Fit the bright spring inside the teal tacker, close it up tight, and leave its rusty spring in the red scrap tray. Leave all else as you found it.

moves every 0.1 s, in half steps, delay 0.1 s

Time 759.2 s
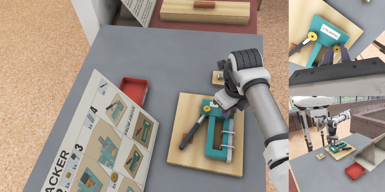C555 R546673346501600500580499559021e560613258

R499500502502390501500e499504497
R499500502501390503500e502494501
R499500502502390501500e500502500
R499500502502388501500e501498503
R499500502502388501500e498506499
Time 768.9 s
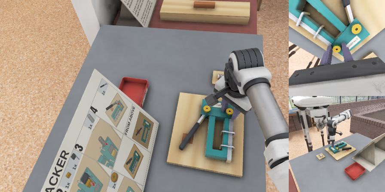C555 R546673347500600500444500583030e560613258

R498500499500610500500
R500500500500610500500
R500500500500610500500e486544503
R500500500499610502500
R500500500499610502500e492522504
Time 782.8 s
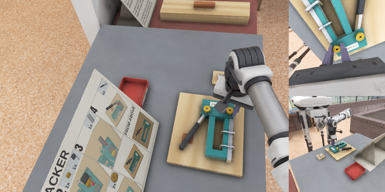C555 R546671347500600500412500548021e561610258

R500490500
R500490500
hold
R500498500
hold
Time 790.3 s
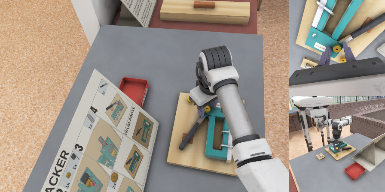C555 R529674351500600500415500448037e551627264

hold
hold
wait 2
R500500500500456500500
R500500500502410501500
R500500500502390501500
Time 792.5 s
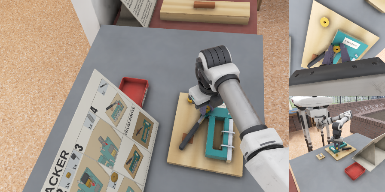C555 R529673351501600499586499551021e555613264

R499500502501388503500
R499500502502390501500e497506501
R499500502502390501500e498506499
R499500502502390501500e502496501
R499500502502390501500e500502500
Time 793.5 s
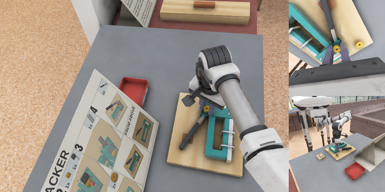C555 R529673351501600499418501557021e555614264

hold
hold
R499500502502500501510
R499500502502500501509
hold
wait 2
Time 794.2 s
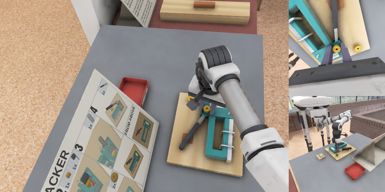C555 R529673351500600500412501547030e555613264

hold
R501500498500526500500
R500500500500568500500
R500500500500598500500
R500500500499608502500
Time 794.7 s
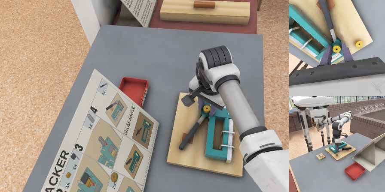C555 R529673351500600500431500573030e555615264

R500500500499610502500e488538499
R500500500497612501500
R500502500498610499500
R500502500498610499500
R500500500500610500500
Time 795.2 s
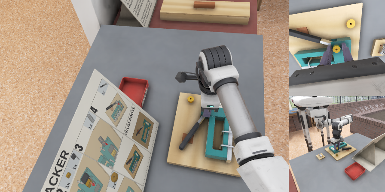C555 R529674351500600500524500597030e552624264

R500500500500610500500
R500500500500610500500
R500500500500612500500e501498498
R500500500500612500500
R500500500499610502500
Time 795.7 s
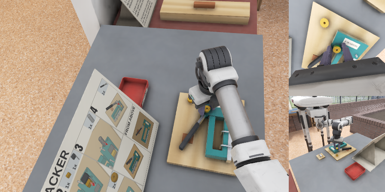C555 R529673351500600500595500531030e551628264

R500500500499610502500e498506503
R500500500498610499500e503486499
R500500500498610499500
R500500500500610500500
R500500500500612500500e501498498
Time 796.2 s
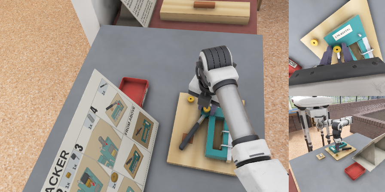C555 R529673351500600500571500429030e551629264

R500500500500612500500e504486498
R500500500500610500500
R500500500497610501500
R500500500497610501500e501490503
R500500500500610500500
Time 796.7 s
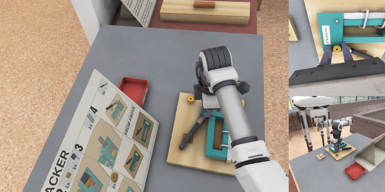C555 R529673351500600500487500401030e551629264

R500500500500610500500
R500500500500610500500
R500500500500586500500
R500500500500544500500
hold
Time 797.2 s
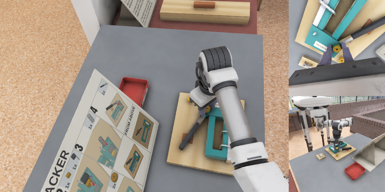C555 R529673351500600500416500446030e550632264

hold
R500500500500500500471
hold
hold
hold
hold
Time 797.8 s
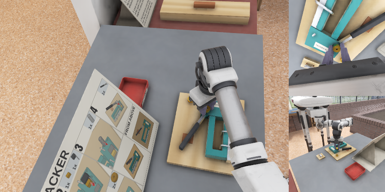C555 R529673351500600500414500448021e550632265

hold
R501500498500476500500
R501500498500432500500
R500500500500402500500
R502500501500390500500
R502500501500388500500
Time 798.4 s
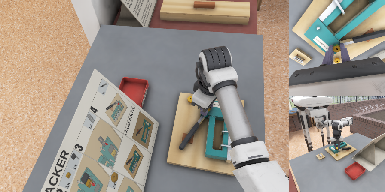C555 R529673351500600500442500418021e551629264

R502500501500390500500e508466498
R502500501500390500500
R502500501502390501500
R502500501502390501500
R502500501503390499500
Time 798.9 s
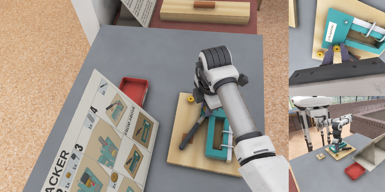C555 R529673351500600499538500408021e553621264

R501500503503388499500
R501500503503388499500
R501500503502390501500
R501500503502390501500e503492499
R501500503502390501500
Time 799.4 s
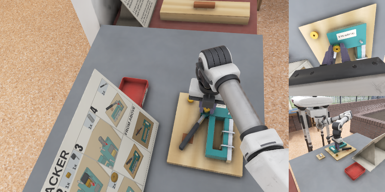C555 R529673350500600499599499483021e555613264

R499500504502390501500e497506501
R499500504502390501500e498506499
R499500504502390501500
R498500503502388501500e498504499
R498500503502388501500
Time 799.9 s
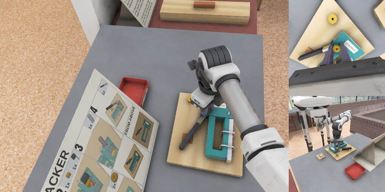C555 R529673350501600499567500574021e556612265

R498500503502390501500e497510498
R498500503501390503500e498506499
R498500503501390503500
R499500502502390501500e501500498
R497500501502390501500e499504497
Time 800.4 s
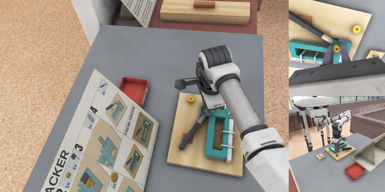C555 R530673351501600499473501596021e555612265

R497500501502388501500e500502500
R499500502502412501500e497512498
R499500502502456501500
hold
hold
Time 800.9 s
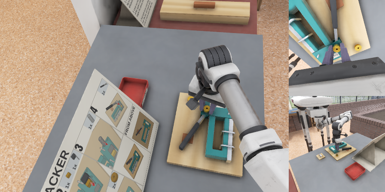C555 R529673351501600500412501548021e555614264

R498500499501500503510
R498500499501500503509
R500500500500500500500
hold
hold
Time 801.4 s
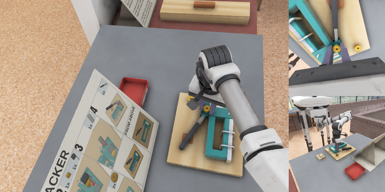C555 R529673351501600500412501548029e555614264

hold
R500500500500508500500
R500500500500544500500
R500500500500586500500
R500500500500606500500e489536498
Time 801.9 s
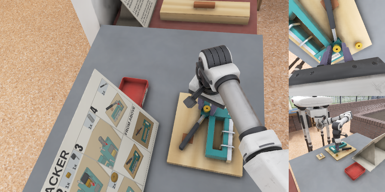C555 R529673351501600500424500565030e554615264

R500500500499610502500
R500500500499610502500
R500500500500610500500
R500502500498610499500
R498500499500610500500e492534502
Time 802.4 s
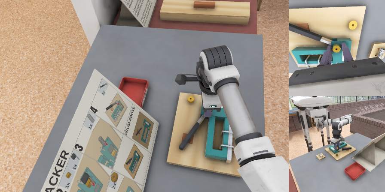C555 R529673351500600500524500597030e552625264

R500500500500610500500
R500500500500612500500e498510499
R499500502499612502500e502488501
R500500500499610502500
R500500500498610499500
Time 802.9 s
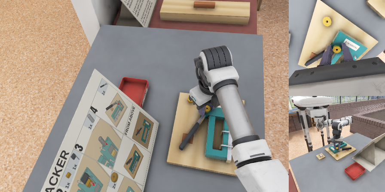C555 R529673351500600500595500531030e551628264

R500500500498610499500e500498500
R500500500500610500500e503488499
R501500498500610500500
R500500500500612500500e497514501
R499500502500612500500e502492501
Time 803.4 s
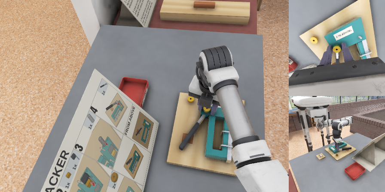C555 R529673351500600500583500445030e551628264

R500500500499610502500
R500500500499610502500
R500500500498610499500e499500502
R500500500498610499500e502486501
R500500500500610500500
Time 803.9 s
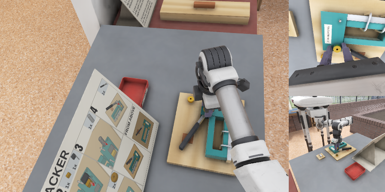C555 R529673351500600500488500401030e551628264

R500500500500610500500
R500500500499610502500
R500500500499604502500
R500500500500566500500
R500500500498526499500
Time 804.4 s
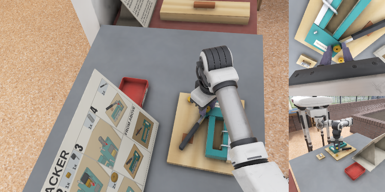C555 R529673351500600500417500444030e550632265

hold
R500500500500500500471
hold
hold
hold
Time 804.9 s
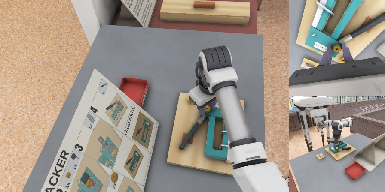C555 R529673351500600500414500448030e550633265

hold
hold
R500500500500492500500
R500500500500454500500
R500500500500414500500
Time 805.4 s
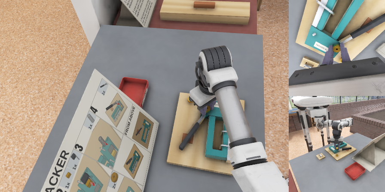C555 R529673351500600500418500443021e550633265

R502500501500394500500
R502500501500390500500
R502500501502390501500
R502500501502390501500
R502500501502390501500
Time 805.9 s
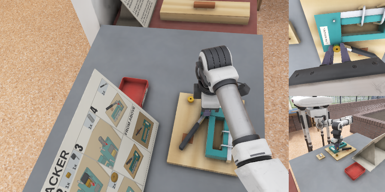C555 R529673351500600500509500400021e552625264

R502500501501390498500
R502500501503390499500
R501500503502390501500
R501500503502390501500
R501500503502390501500e513460502
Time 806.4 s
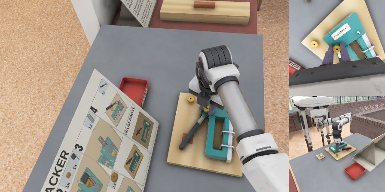C555 R529673351500600499584499446021e553619264

R501500503502390501500
R501500503502390501500e503492499
R501500503502388501500
R501500503503388502500e503496499
R501500503503390502500e499508497
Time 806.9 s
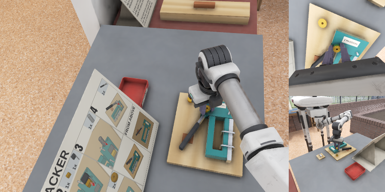C555 R529673350501600499591500542021e555613265

R498500503502390501500
R499500502502390501500e497508501
R499500502502390501500e498506499
R499500502502390501500e502496501
R499500502502388501500e499502502
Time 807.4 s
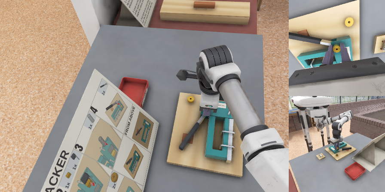C555 R529673351500600500503500600021e555613264

R499500502502388501500
R499500502502390501500e500500500
R499500502502390501500e498506499
R499500502502396501500
R499500502502434501500
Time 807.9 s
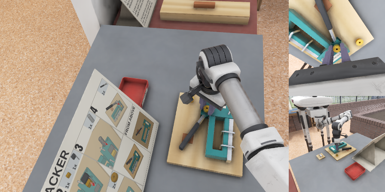C555 R529673351500600499418501557021e555612265

R499500502502474501500
R499500502502496501500
hold
R500500500502502501510
R500500500502502501509
hold
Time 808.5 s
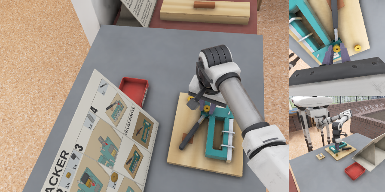C555 R529673351500600500412501548021e556611265

hold
R500500500500508500500
R500500500500544500500
R499500502500584500500
R500500500500606500500
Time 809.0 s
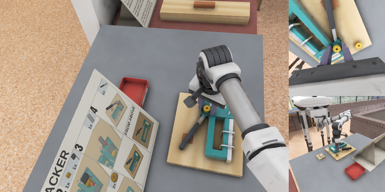C555 R529673351500600500424500565030e556612264

R500500500500610500500e487540498
R500500500499610502500
R500502500499610502500
R500500500497612501500
R500500500498610499500
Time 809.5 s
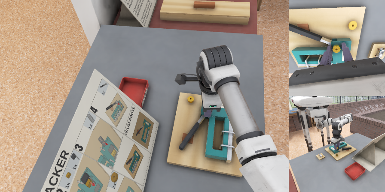C555 R529673351500600500514500599030e553621264

R500500500498610499500e491532503
R500500500500610500500
R500500500500610500500
R500500500500610500500e501498498
R500500500500612500500
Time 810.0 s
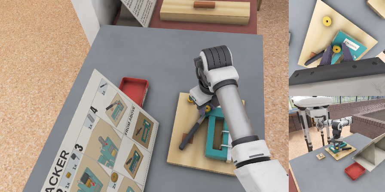C555 R529673351500600500591500541030e551629264

R500500500500612500500
R500502500498610499500e497510501
R500500500497610501500e503484499
R500500500499610502500
R500500500500610500500
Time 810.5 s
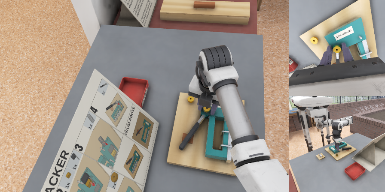C555 R529673351500600500577500437030e551628264

R500500500500610500500e503490499
R500500500498612499500
R500498500500612500500
R500502500500610500500e498512499
R500500500499610502500e504486498
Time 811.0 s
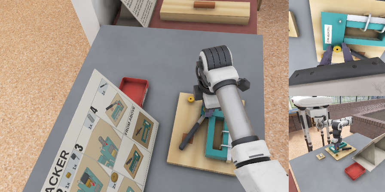C555 R529673351500600501497501400030e551629264

R500500500497610501500
R500500500498610499500
R500502500500604500500
R500500500500566500500
hold
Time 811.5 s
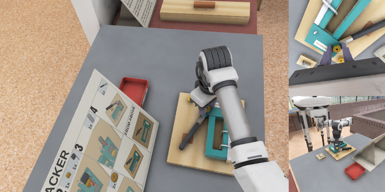C555 R529673351500600500415500447030e550631265

R500500500500504500500
R500500500500500500471
hold
hold
hold
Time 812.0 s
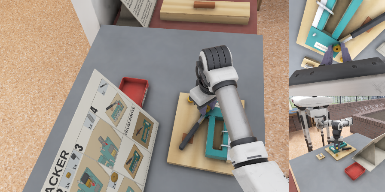C555 R529673351500600500415500448021e550631265

hold
hold
R500500500500492500500
R500500500500456500500
R500500500500416500500e506474499
R502500501500394500500
